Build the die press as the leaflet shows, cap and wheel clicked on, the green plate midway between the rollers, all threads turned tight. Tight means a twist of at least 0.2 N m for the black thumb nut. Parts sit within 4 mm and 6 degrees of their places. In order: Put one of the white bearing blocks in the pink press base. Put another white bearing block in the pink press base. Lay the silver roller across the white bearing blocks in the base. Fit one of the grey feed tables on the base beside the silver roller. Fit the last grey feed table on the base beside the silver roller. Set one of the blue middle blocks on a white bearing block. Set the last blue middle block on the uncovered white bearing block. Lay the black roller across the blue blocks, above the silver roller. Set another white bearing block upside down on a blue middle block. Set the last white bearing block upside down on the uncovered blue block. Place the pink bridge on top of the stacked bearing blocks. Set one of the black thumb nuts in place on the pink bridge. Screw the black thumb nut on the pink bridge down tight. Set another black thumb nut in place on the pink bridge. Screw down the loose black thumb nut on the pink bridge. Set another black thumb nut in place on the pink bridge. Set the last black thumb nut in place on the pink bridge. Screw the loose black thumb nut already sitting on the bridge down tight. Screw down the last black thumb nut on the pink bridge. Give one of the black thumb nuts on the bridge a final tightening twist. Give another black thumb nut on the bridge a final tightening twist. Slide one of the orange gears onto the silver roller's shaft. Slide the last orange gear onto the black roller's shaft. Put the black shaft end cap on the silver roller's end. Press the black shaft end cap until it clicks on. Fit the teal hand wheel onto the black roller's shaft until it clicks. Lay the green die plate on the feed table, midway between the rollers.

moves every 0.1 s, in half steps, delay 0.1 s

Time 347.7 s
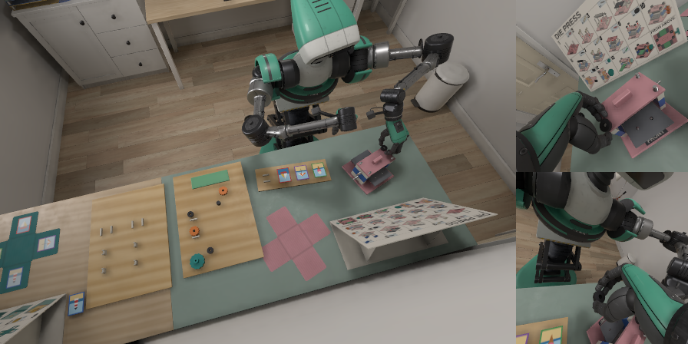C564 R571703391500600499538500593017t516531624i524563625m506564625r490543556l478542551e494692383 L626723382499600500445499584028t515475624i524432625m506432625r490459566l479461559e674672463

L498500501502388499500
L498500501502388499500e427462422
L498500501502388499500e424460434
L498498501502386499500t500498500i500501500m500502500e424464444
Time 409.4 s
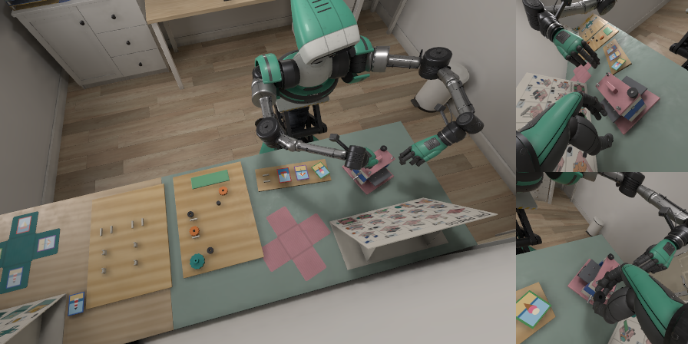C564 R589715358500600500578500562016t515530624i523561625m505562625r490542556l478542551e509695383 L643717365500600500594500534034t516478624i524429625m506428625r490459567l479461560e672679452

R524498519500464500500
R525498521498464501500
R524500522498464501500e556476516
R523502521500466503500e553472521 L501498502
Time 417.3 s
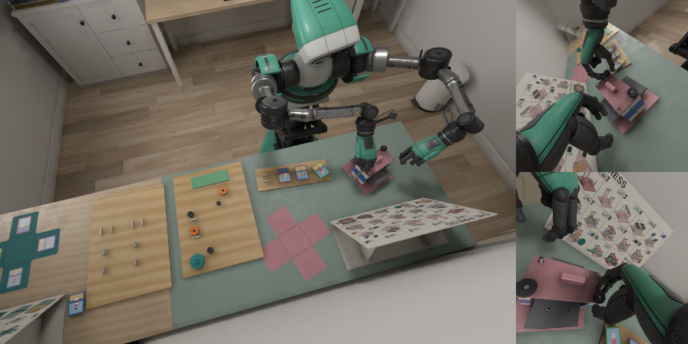C564 R600723365499600501528501404028t515525625i524568625m506569625r490540566l479539559e510672388 L643716366500600500594500534034t516478624i524429625m506428625r490459567l479461560e672679451

R500500500502390499500
R500500500502394499500e449552488
R500500497500396497500
R500498497503398498500
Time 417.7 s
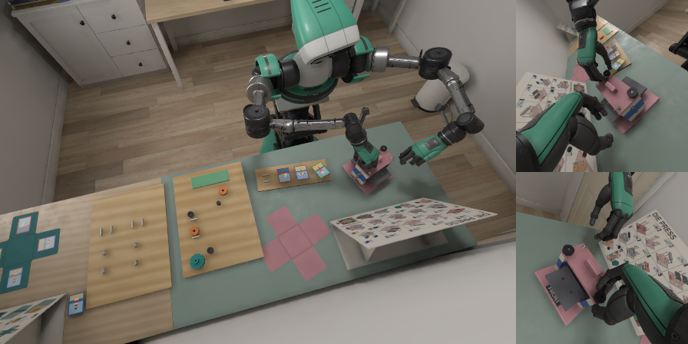C564 R599722365499600499589501454028t515525625i524568625m506569625r490540566l479539559e495680385 L643716365500600500594500534034t516478624i524429625m506428625r490459567l479461560e672679452

R499500498504398499500
R500500500502394499500e547542493
R500500500500392500500
R500498500500390500500t500501500i500501501m500499500e595508504
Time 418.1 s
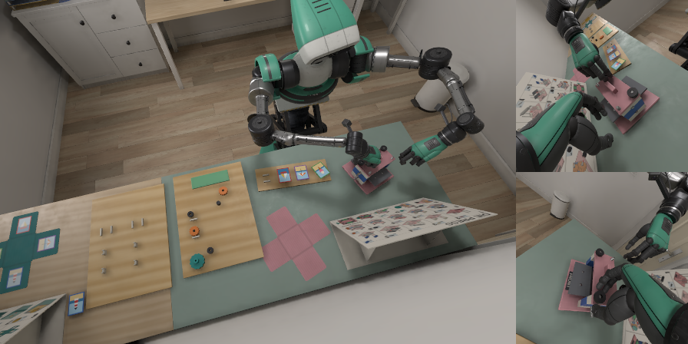C564 R599723365499600500596501529028t515525625i524568625m506568625r490540566l479539559e499691383 L643716365500600500594500534034t516478624i524429625m506428625r490459567l479461560e672679452

R501500502500390500500t500506500i500496500m500495500
R500498500500394500500
R500500500500418500500t500501500i500499500m500499500e605476534
R500498503498464501500t501508497i499496499m500497498r500500499l500500499
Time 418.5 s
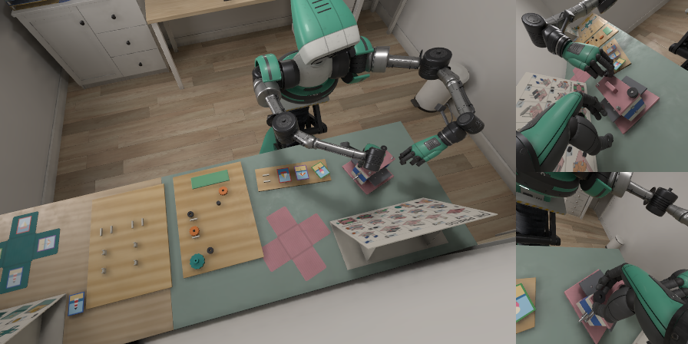C564 R599723365501600500548499588021t515529625i524565625m506565625r490540566l479539559e522692386 L643716365500600500594500534034t516478624i524429625m506428625r490459567l479461560e672679451

R498498501498518501500t501518494i499492498m500493497r500500497l500500497
R497502500500568503500t502524492i498489497m500490496
R498500501498598501500t503528489i498489496m499488495r500500497e380504472
R498500501500608500500t503526490r500500497l501501498
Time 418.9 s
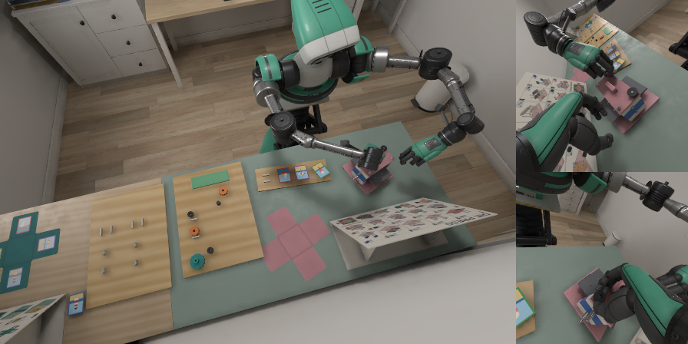C564 R599723365499600500567501574017t515531624i524563625m506564624r490540563l479539557e519691386 L643716365500600500594500534034t516478624i524429625m506428625r490459567l479461560e672679451

R501500502500610500500t503524491i499490497m499489496l501501498e395480496
R501500502499608498500t503522492r500500497l501501498
R500500500499606498500t503520493i499492498m500491497l500500498e441446511
R500500500500602497500t503518494i498493498m500492497r500501497l500500498
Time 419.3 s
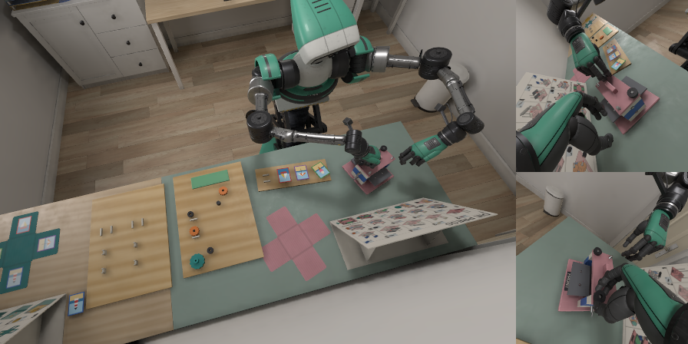C564 R599723365499600499599501513016t515531624i524562625m505563624r490540560l479540555e497687384 L643716365500600500594500534034t516478624i524429625m506428625r490459567l479461560e672679452

R500500500500600500500t503516495i498494498m500493497l500500498
R500500500500600500500t503514496i498495498m501494498r500501498l500501498e520432520
R502500499500602500500t502512496m501495498r500501498
R502500499500606500500l500501499e561444522
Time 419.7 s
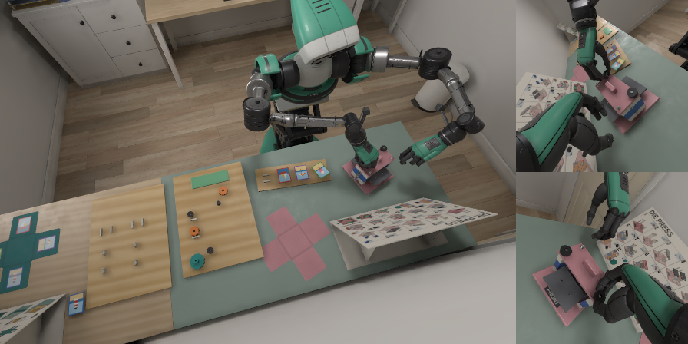C564 R599723365500600500576500435017t515531624i523563625m506564624r490541557l479541552e495673388 L643716366500600500594500534034t516478624i524429625m506428625r490459567l479461560e672680452

R502500499500608500500t502515495i499493498m500493497r499501499
R500500497500610500500t502519494i499492498m499491497r499501499e593466525
R500498497498612501500t503521492i499491497m499491496
R500498497498612501500t503522492
